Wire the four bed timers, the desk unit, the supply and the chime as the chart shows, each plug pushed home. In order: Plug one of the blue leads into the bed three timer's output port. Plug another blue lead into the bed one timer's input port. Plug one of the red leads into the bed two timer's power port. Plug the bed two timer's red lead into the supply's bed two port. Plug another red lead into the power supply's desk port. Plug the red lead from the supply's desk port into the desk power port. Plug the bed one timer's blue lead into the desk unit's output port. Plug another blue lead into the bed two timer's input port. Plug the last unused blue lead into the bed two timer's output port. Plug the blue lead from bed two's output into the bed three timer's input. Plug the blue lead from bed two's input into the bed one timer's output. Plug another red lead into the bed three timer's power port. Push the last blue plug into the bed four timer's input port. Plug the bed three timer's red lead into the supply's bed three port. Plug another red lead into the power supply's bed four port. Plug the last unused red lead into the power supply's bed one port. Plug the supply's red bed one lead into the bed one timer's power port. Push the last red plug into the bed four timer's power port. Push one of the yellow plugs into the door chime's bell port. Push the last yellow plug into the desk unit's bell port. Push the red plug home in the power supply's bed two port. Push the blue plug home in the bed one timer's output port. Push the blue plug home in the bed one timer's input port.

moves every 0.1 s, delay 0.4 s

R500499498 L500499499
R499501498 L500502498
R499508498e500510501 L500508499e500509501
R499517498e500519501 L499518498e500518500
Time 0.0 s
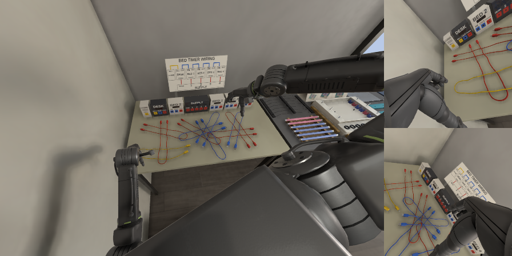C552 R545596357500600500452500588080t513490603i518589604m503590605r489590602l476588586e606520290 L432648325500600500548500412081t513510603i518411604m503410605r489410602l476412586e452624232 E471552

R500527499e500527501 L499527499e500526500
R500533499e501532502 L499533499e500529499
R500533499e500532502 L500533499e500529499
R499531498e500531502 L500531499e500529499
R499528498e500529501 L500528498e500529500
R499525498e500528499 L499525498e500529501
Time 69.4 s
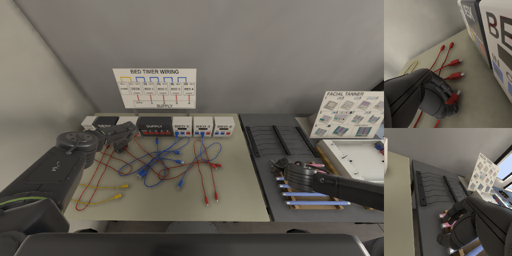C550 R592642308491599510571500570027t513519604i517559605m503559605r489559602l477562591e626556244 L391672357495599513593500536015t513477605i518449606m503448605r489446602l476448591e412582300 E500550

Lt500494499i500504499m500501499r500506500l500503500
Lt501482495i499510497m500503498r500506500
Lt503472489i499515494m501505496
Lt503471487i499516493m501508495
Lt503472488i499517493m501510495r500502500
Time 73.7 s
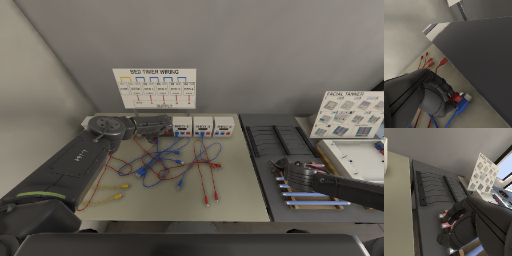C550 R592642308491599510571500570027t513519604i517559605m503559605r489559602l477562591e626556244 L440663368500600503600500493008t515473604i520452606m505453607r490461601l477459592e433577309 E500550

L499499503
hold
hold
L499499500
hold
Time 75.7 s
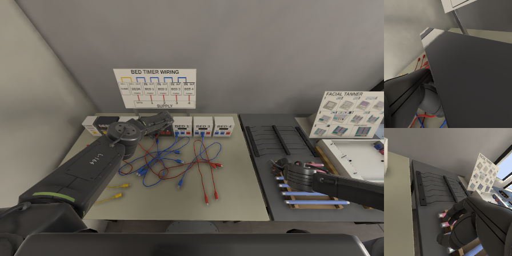C550 R592642309490599510571499570027t513519604i517559605m503559605r489559602l477562591e626556246 L440664376500600508600500494007t514472604i518452606m505453607r490461601l477460592e443582310 E500550

L499499502t504462479i498523489m500515492
L499499498502500499500t502469486i498518492m499511494r500497500l499495501
L499499497t500490496i499501498m500498497r499487502l498488501
L498499497502500499500t498507501i500489500m502489499r499485501l500483501
L499499498502500500500t498510500i500488499m502491498r499482502
L499497497502500500500t498511500i500491498m502491498r500488500l501492499
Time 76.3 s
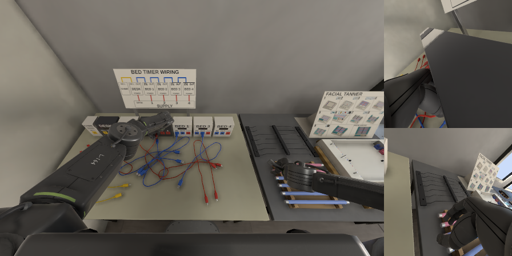C550 R592642309490599510571500570027t513519604i517559605m503559605r489559602l477562591e626556246 L440663376500600508600500494007t514472604i518452606m502454607r490461601l477460592e444582309 E500550

L499494497t499506500i500497499m501495500r501494500l501494499
L499490496t500501500i500501499m500498500
L497486496501500500500i500502501e488485504
L494483495m500501500
L483478490501500500500r500501500
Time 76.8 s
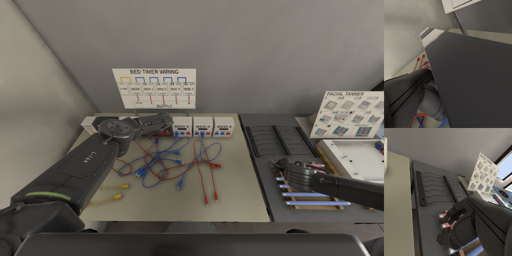C550 R592642308490599510571500570027t513519604i517559605m503559605r489559602l477562591e626556244 L440663374501599510600500494027t512480604i518440605m503442605r489441602l476443592e438579309 E500550

L470476482
L454480472
L441488465501500499500e436474484
L433494460
L429498457
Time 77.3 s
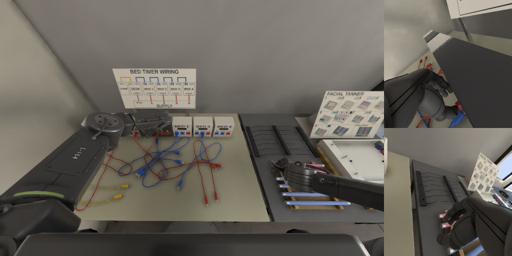C550 R592642308490599510571500570027t513519604i517559605m503559605r489559602l477562591e625556244 L437657372500599511600500493026t512480604i518442606m503441605r490441602l477439592e432573310 E500550

L428499456500500500500
L428500456500501500500
L431502458
L437505461
L450508469501500500500e468505465
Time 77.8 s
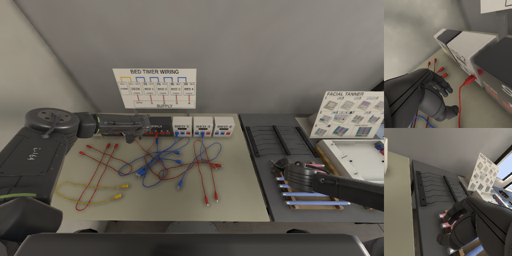C550 R592642308490599510571500570027t513519604i517559605m503559605r489559602l477562591e626556244 L414653359501599513600500493026t512480604i518442606m504442605r490441602l477439592e407563304 E500550

L464510477e477510471
L479508486
hold
hold
hold
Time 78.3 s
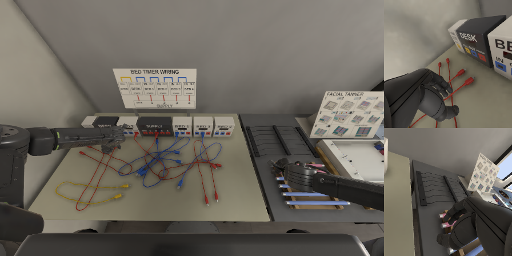C550 R593642309491599510571500570027t513519604i517559605m503559605r489559602l477562591e626556245 L390655345501599513600500492026t512480604i518442606m504442605r490441602l477439592e388561289 E500550

hold
B501501500
B507507500
B516517500
B523523500
B521522500
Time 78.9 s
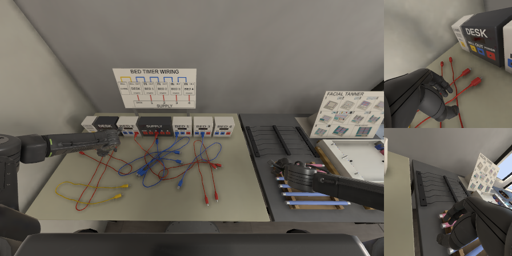C550 R593642309491599510571500570027t513519604i517559605m503559605r489559602l477562591e626556244 L386656343501599514600500492026t512480604i518442606m504442605r490441602l477439592e384563284 E500550

B512513500
hold
hold
hold
hold
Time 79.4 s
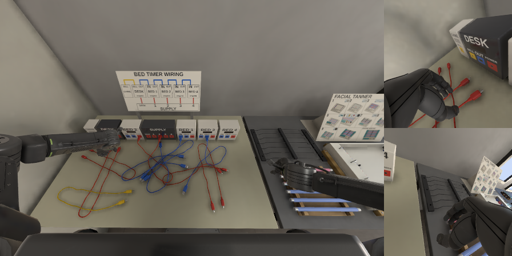C550 R592642309491599510571500570027t513519604i517559605m503559605r489559602l477562591e626556244 L386657343501599514600500493026t512480604i518442606m504442605r490441602l477439592e385563284 E500550

hold
hold
hold
hold
hold
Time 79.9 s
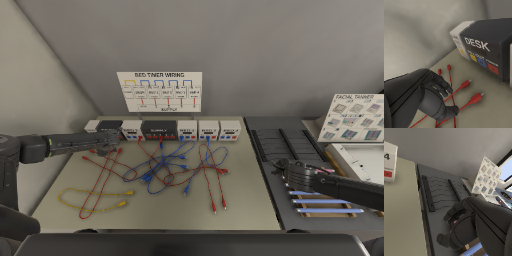C550 R592642309490599511571500570027t513519604i517559605m503559605r489559602l477562591e625556246 L385656344501599514600500493026t512480604i518442606m504442605r490441602l477439592e383563286 E500550

hold
hold
hold
hold
L500503504
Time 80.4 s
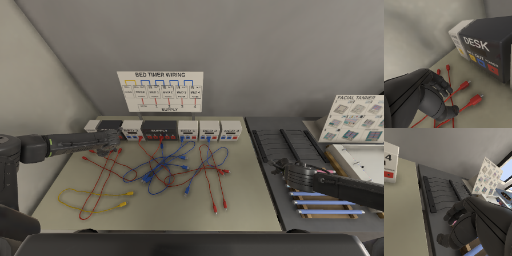C550 R593642309491599510571500570027t513519604i517559605m503559605r489559602l477562591e626556245 L386656343501599514600500492026t512480604i518442606m504442605r490441602l477439592e384563284 E500550

L501507510
L502515515
L502521517
L501525517
L501524516
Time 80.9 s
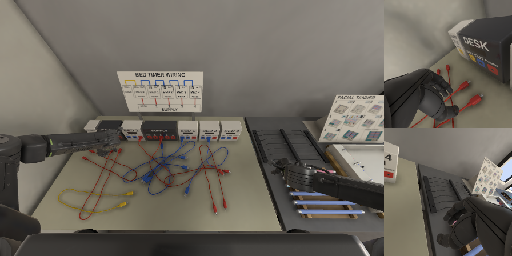C550 R593642309491599510571500570027t513519604i517559605m503559605r489559602l477562591e626556244 L386657343501599514600500493026t512480604i518442606m504442605r490441602l477439592e385563284 E500550

L501523513
L501521508
L500518504
L500513502
L500508500
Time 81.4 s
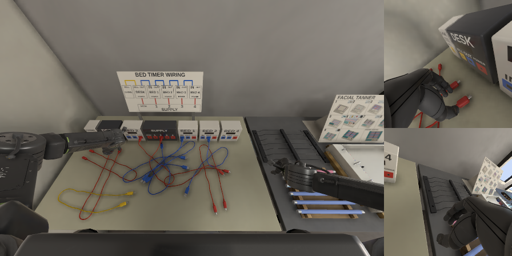C550 R593642308491599510571500570027t513519604i517559605m503559605r489559602l477562591e626556244 L386664350501599514600500493026t512480604i518442606m504442605r490441602l477439592e391569290 E500550

hold
hold
hold
Lt500498500i500505499m500502500r500503500l500503500
Lt500496500i500507499m500505500r500505500l500505500
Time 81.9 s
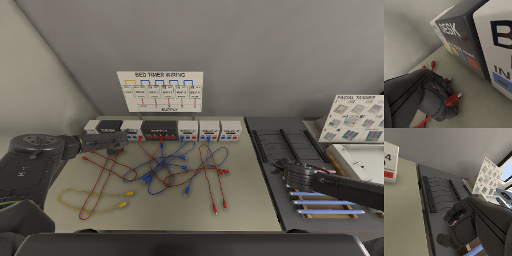C550 R593642308491599510571500570027t513519604i517559605m503559605r489559602l477562591e626556244 L387671352501599514600500493026t512480604i518442606m504442605r490441602l477439592e396575292 E500550

Lt500496500r500505500l500505500
Lt500496500i500504500m500504500r500505500l500505500
Lt500496500i500504500m500504500r500505500l500505500
Lm500504500r500505500l500505500
Lt500496500i500504500m500504500r500506500l500506500
Lt500501500i500499500m500504500r500506500l500506500
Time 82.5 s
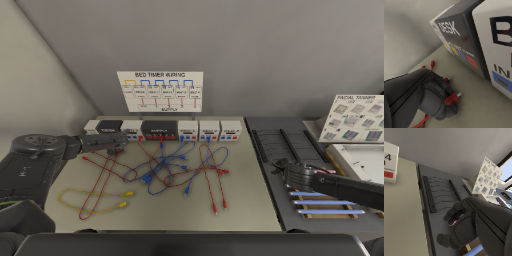C550 R593642309491599510571500570027t513519604i517559605m503559605r489559602l477562591e626556244 L387672352501599514600500493018t512477604i518448605m504445605r490445602l477443592e396575293 E500550

Lm500505500r500506500l500506500
Lt501489497i499506498m500502499r500502500l501503500
Lt502476491i499512496m500503498
Lt503469486i499516494m500505497
Lt503472487m500506497r500503498
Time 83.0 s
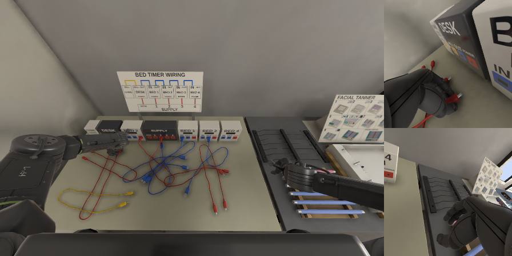C550 R592642309491599510571500570027t513519604i517559605m503559605r489559602l477562591e626556245 L387672352501599514600500493012t512475605i518450606m504450605r490453603l476451592e396575293 E500550

L499500499i499517493m500508497r501507497
Lt503473487r501505498l500501500
Lt503472487
hold
hold
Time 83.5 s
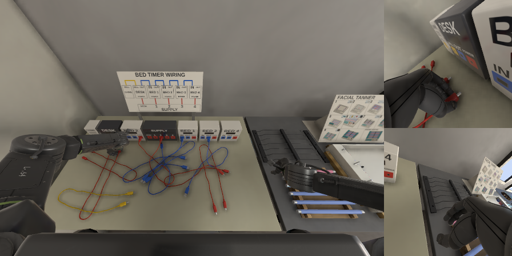C550 R592642309491599510571500570027t513519604i517559605m503559605r489559602l477562591e626556244 L387672352501599514600500492008t513471604i518450606m503450605r490454603l477454592e396575293 E500550

L500499499
L500493499
L501484499e494488500
L507472499e490480499
L517463500e490475500
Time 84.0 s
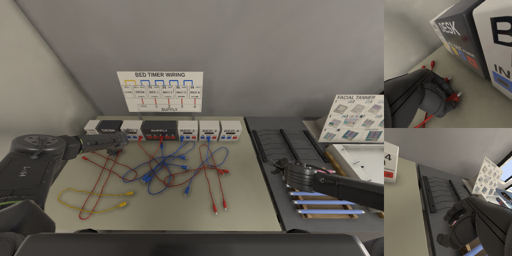C550 R592642309491599510571500570027t513519604i517559605m503559605r489559602l477562591e626556245 L386672352501599514600500493008t513472604i519451606m503451605r490455602l477455592e396575293 E500550

L535463500e497478505
L553469501e506485510
L569480501e520494520
L579490501500501500500
L580501501
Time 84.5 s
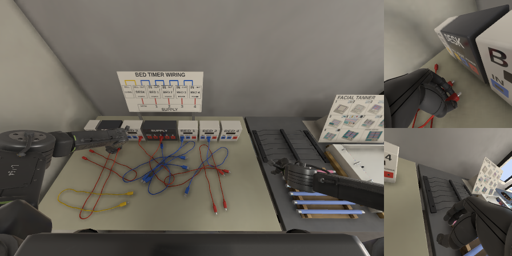C550 R593642308491599510571500570027t513519604i517559605m503559605r489559602l477562591e626556244 L390663352501599514600500493008t513471604i519450606m503451605r490455603l477455592e393570292 E500550

L576509500500502500500
L561514500e538516519
L543515500e532514514
L524511499500501499500
hold
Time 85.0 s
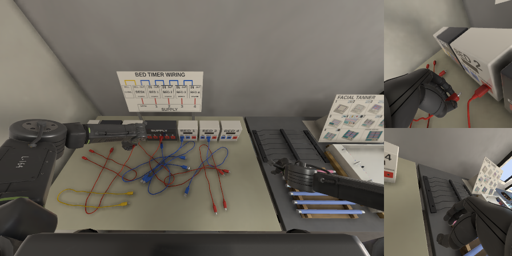C550 R592641308491599510571500570027t513519604i517559605m503559605r489559602l477562591e626556244 L416658353501599514600500492008t513471604i519450606m503451605r490455603l477455592e400567298 E500550

hold
L501501499
hold
hold
hold
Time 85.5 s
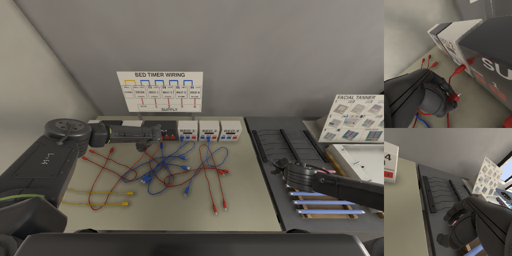C550 R592642308490599510571500570027t513519604i517559605m503559605r489559602l477562591e626556244 L430662353501599514600500490008t513471604i519450606m503451605r490455603l477455592e411572303 E500550

L499500505500499500500
L499501512500498500500
L498502520
L498502524500498500500
L499501524
L499500520
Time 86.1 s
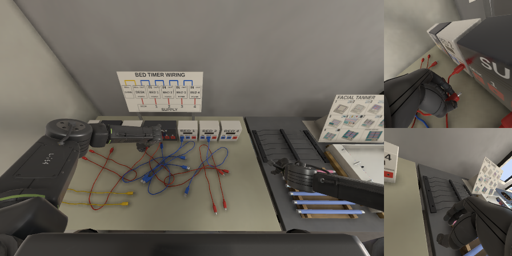C550 R592642308490599510571500570027t513519604i517559605m503559605r489559602l477562591e626556244 L431663354502599514600500490008t513471604i519450606m503451605r490455603l477455592e411573304 E500550

L500500515
L499499510
L499499508
L499499506
hold
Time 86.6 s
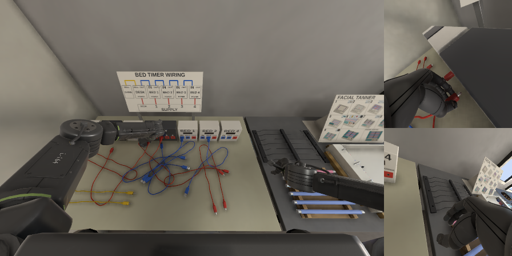C550 R592642308490599510571500570027t513519604i517559605m503559605r489559602l477562591e626556244 L431663362501599513600500493008t513471604i519450606m503451605r490455603l477455592e417575305 E500550

hold
Li497518493m501509496l500501500
hold
hold
L499500499500499500500
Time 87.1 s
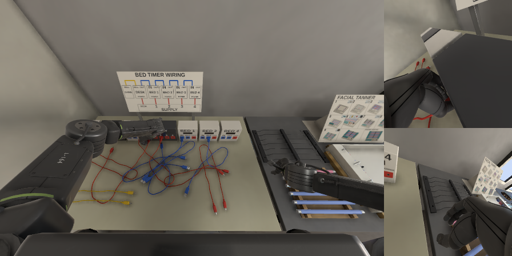C550 R592642308490599510571500570027t513519604i517559605m503559605r489559602l477562591e626556244 L431663365501599514600500493008t513471604i519450606m503451605r490455603l477455592e420576306 E500550

hold
hold
hold
L498500502t504467483i501521491m501510496r500504498
L499499505t505463479i501523489m501511495r500505498
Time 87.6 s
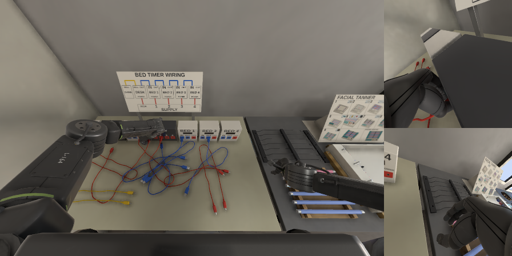C550 R592642308490599510571500570027t513519604i517559605m503559605r489559602l477562591e626556244 L431663366501599514600500493008t513471604i515451606m503451605r490456602l477456592e420576306 E500550

L499499507t505462478i500524488m501512494
L500499508t505461477i498524488l500501500
L499500508r501506497
L500500506
L500499505
hold
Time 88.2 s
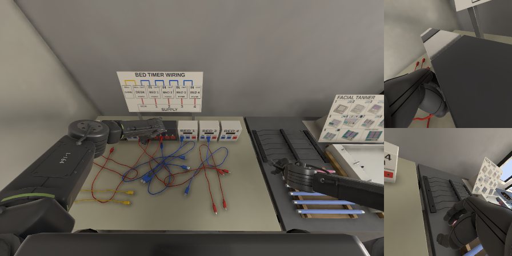C550 R592642309490599510571500570027t513519604i517559605m503559605r489559602l477562591e626556245 L431663367501599514600500493008t513471604i518451606m503451606r489456602l477456592e421577307 E500550

hold
hold
hold
L500500501t507462479i498523489m501513494r501506497
L500500498t505470486i499517492m500508496r501501499l499496500
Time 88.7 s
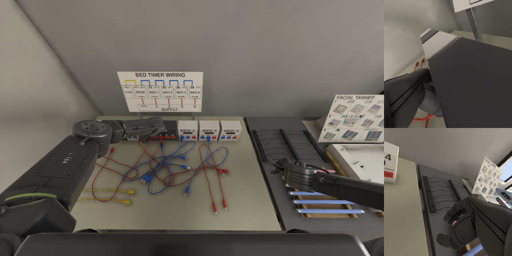C550 R592642309490599510571500570027t513519604i517559605m503559605r489559602l477562591e626556246 L431663369501599513600500493008t512471604i518451606m503451606r489455602l477457592e423578308 E500550

L500500497t502491497i500502498m500498499r500494500l499492500
Lt501507500i500492499m499491499r500485501l499486500
L499499499t501510500i500491499m500491499l500489500
L499498499t501511501i499492500m500492500r500491499l500492500
L499494498t500506500m500497500l501494500
L499490497t500502500i500498500r500500499e496491502
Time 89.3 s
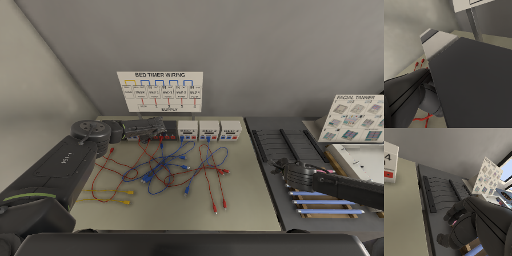C550 R592642309490599510571500570027t513519604i517559605m503559605r489559602l477562591e626556245 L431663368501599514600500493010t512471604i518449606m503449606r489452602l476452592e422577307 E500550

L497486497t500499500i500501500
L494482496
L483478493i500501500e480477499
L470475488e470471495
L452480481e459473488
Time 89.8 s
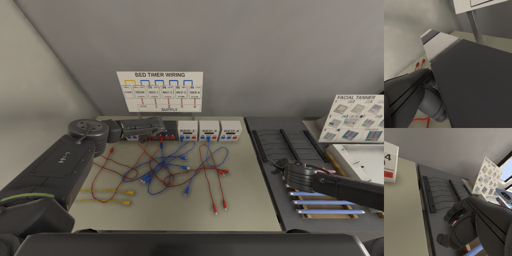C550 R592642308490599510571500570027t513519604i517559605m503559605r489559602l477562591e626556244 L431662367501599514600500493028t513481604i517440605m503441605r489441602l477440592e421576307 E500550

L438488475e453479481
L429495472e449487472
L425498470500499500500e450492467
L424499470
L424502469
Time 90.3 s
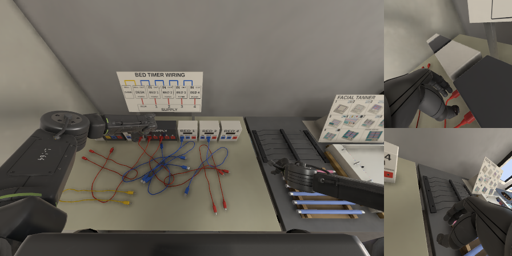C550 R592642308490599510571500570027t513519604i517559605m503559605r489559602l477562591e626556244 L421654364501599514600500493026t513480604i517441605m503441605r489441602l477439592e412567305 E500550

L427510471500499500500
L433518473500498500500
L447522479
L462521484
L478514490
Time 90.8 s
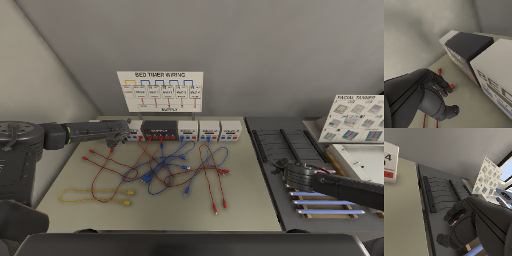C550 R593642308490599510571500570027t513519604i517559605m503559605r489559602l477562591e626556244 L392654353501599514600500494026t513480604i517441605m503441605r489441602l477439592e392563293 E500550

hold
L496502497
hold
hold
hold
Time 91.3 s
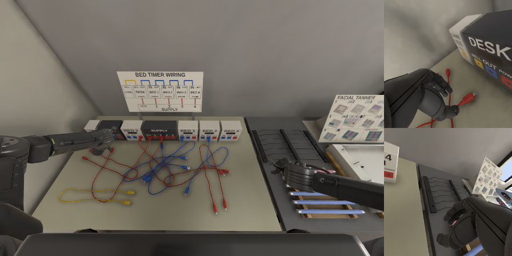C550 R593642309491599510571500570027t513519604i517559605m503559605r489559602l477562591e626556245 L375661346501599514600500495026t513480604i517441605m503441605r489441602l477439592e386566285 E500550

hold
hold
hold
L501499499
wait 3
L500503506
L500506512
L501512517
L501517518
L501521513
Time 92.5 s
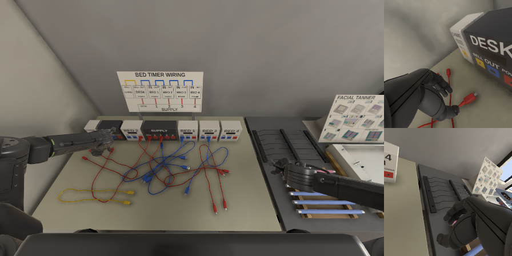C550 R593642309491599510571500570027t513519604i517559605m503559605r489559602l477562591e626556245 L374661346501599514600500496026t513480604i517441605m503441605r489441602l477439592e386566285 E500550

L500521509
L500517503
L500513501
L500508499
hold
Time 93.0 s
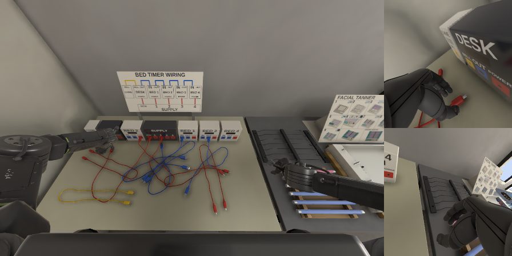C550 R593642308491599510571500570027t513519604i517559605m503559605r489559602l477562591e626556244 L374667352501599514600500496026t513480604i517441605m503441605r489441602l477439592e391571289 E500550

hold
hold
Lt500497500i500503500m500502500r500503500l500503500
Lt500495500i500505500m500504500r500505500l500505500
Li500505500r500505500
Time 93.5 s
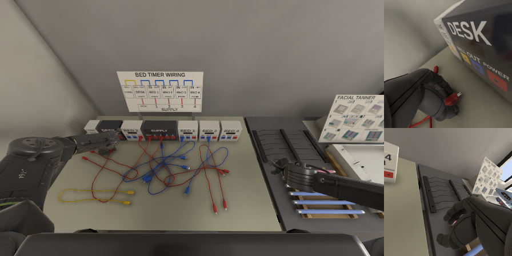C550 R593642308491599510571500570027t513519604i517559605m503559605r489559602l477562591e626556244 L374672353501599514600500496026t513480604i517441605m503441605r489441602l477439592e395576291 E500550

Lt500496500i500505500m500504500r500505500l500505500
Lt500496500i500505500m500504500r500505500l500506500
Lt500496500i500505500m500504500r500505500l500506500
Lt499496500i500506500m500504500r500505500l500506500
Lt500501500i500501500m500504501r500505500l500506500
Lm500504500r500505500l500506500
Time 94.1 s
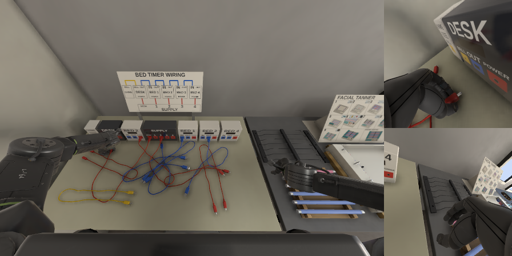C550 R593642309491599510571500570027t513519604i517559605m503559605r489559602l477562591e626556244 L374672353501599514600500496016t513475604i517447605m503446605r489447602l477445592e395576291 E500550

Lt500492498i500506498m500500499l501502500
Lt502479493i500512496m500502498
Lt503470487i499516494m501504498
Lt503469486i499517493m501506498r501505498
Li498518492m501507497l500501500
